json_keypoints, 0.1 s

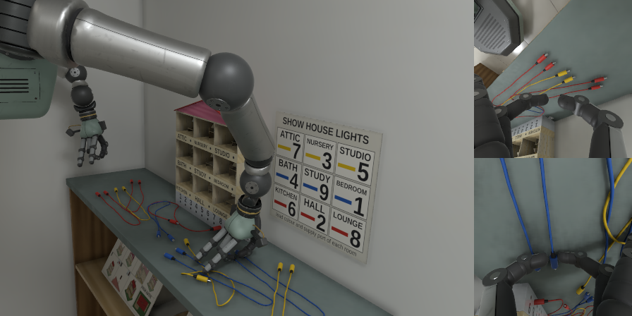R 525 -200 10, -5 25 -97, -100 -7 4, 13, tips 0 -16 128, 23 103 129, 0 14 131, -23 103 129. L 346 473 131, 19 -17 -97, 65 76 -1, 12, tips 0 16 129, 23 -101 130, 0 -14 130, -23 -102 129. Base. Camera -3 -1067 542, 50 83 -25, 86 -51 4
{"right": {"points": [531.5, -230.2, 125.9, 541.3, -199.0, 9.3, 508.9, -201.4, 10.5], "thumb": [0.0, -15.9, 128.4], "index": [23.0, 102.8, 129.0], "middle": [0.0, 14.4, 130.9], "ring": [-23.0, 102.6, 129.3]}, "left": {"points": [322.9, 493.7, 246.9, 356.4, 485.3, 130.8, 335.7, 460.9, 131.1], "thumb": [0.0, 15.9, 128.9], "index": [23.0, -101.3, 130.5], "middle": [0.0, -13.8, 130.3], "ring": [-23.0, -102.3, 129.1]}, "base": [0.0, 0.0, 0.000]}

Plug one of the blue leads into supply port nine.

{"right": {"points": [531.9, -230.1, 117.9, 542.3, -198.9, 1.3, 509.5, -201.3, 2.4], "thumb": [0.0, -15.9, 128.5], "index": [23.0, 102.6, 129.2], "middle": [0.0, 14.7, 131.0], "ring": [-23.0, 102.8, 129.1]}, "left": {"points": [322.8, 493.8, 246.9, 356.3, 485.3, 130.9, 335.7, 460.9, 131.1], "thumb": [0.0, 16.3, 129.0], "index": [23.0, -103.2, 129.3], "middle": [0.0, -13.3, 130.2], "ring": [-23.0, -102.3, 129.0]}}
